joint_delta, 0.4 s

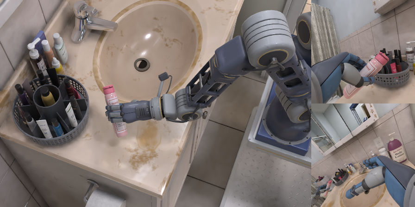R joints 52 1 0 134 83 87 -49, 526 -209 1129, 21 97 -15, 98 -21 -1, 81, tips 13 -10 103, 18 89 104, 3 90 105, -11 90 102. L joints 40 23 11 136 -4 -59 37, 684 362 975, 81 -4 -58, -40 -76 -51, 28, tips 13 -13 104, 18 -54 105, 3 -53 106, -10 -53 102. Torso joints 446. Camera 331 892 2070, 20 -46 -86, -93 -38 -1

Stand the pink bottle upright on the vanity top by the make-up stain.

L636537535503295417696485t499478495i499511497m501507497r500504499
